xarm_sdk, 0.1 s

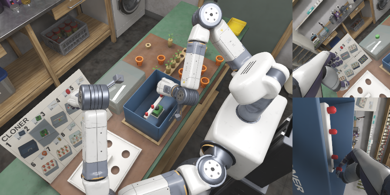R 413 -94 140, 25 -69 -68, 94 34 0, 2, tips 16 34 124, 16 59 125, 7 44 67, -10 42 60, -21 41 54. L 520 280 337, 0 0 -100, -99 17 0, 59, tips 15 -10 124, 21 -85 126, 4 -84 125, -12 -85 122, -27 -87 109. Base. Camera 105 510 1022, 33 -46 -82, -82 -58 -1
right.set_servo_cartesian([413.5, -93.9, 139.6, -180.0, 47.1, 109.9])
right.set_gripper_position(22)
right.move_thumb(16.3, 34.4, 123.8)
right.move_index(15.7, 59.4, 124.9)
right.move_middle(6.9, 44.3, 67.1)
right.move_ring(-9.7, 41.8, 59.5)
right.move_little(-21.3, 40.8, 54.1)
left.set_servo_cartesian([520.3, 279.9, 336.9, -179.9, 0.0, -99.8])
left.set_gripper_position(527)
left.move_thumb(14.5, -9.8, 124.2)
left.move_index(21.0, -84.5, 125.5)
left.move_middle(4.1, -84.1, 125.4)
left.move_ring(-12.4, -85.3, 121.6)
left.move_little(-27.4, -87.0, 109.1)
base.move(0.0, 0.0, 0.0)

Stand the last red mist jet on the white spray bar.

right.set_servo_cartesian([413.0, -96.0, 134.0, -180.0, 47.1, 109.9])
right.set_gripper_position(4)
right.move_thumb(16.4, 37.3, 122.9)
right.move_index(15.9, 56.4, 124.0)
right.move_middle(6.9, 44.4, 67.3)
right.move_ring(-9.8, 41.9, 58.9)
right.move_little(-21.0, 41.0, 53.6)
left.set_servo_cartesian([520.0, 279.7, 337.0, -179.9, 0.0, -99.8])
left.set_gripper_position(531)
left.move_thumb(14.7, -9.5, 124.2)
left.move_index(20.9, -84.7, 125.5)
left.move_middle(4.1, -84.3, 125.4)
left.move_little(-27.9, -86.9, 108.8)
